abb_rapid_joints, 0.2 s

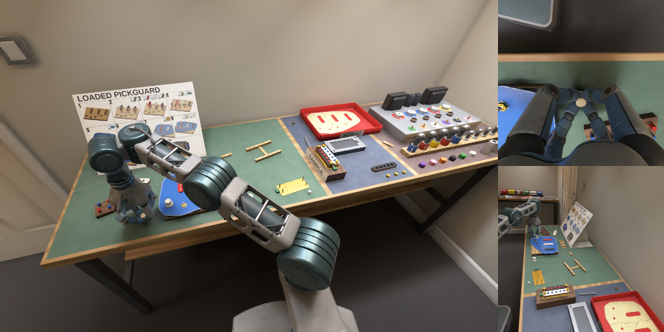R joints -6 -53 61 29 -59 90 61, 425 479 20, 0 0 -100, 55 84 0, 11, tips 0 -15 156, 15 0 157, 0 15 157, -15 0 157. Torso joints 438. Base. Head -3 44. Camera 22 160 614, 72 -3 -69, -5 -100 0
MoveAbsJ [-6.5,-52.7,60.9,29.0,-58.6,90.1,61.0], vmax, fine, tool0;
g_MoveTo 11.4;
Set_thumb [0.0,-15.2,155.8];
Set_index [15.3,0.0,157.0];
Set_middle [0.0,15.2,157.2];
Set_ring [-15.0,0.0,157.1];
Set_torso [437.5];
Set_base [0.0,0.0,0.0];
Set_head [-2.7,44.0];

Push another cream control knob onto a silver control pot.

MoveAbsJ [-7.9,-51.1,57.9,32.0,-57.8,90.1,59.9], vmax, fine, tool0;
g_MoveTo 0.2;
Set_thumb [0.0,9.7,139.2];
Set_index [-23.7,0.0,125.7];
Set_middle [0.0,-24.0,125.8];
Set_ring [24.1,0.0,125.9];
Set_head [-2.6,44.0];
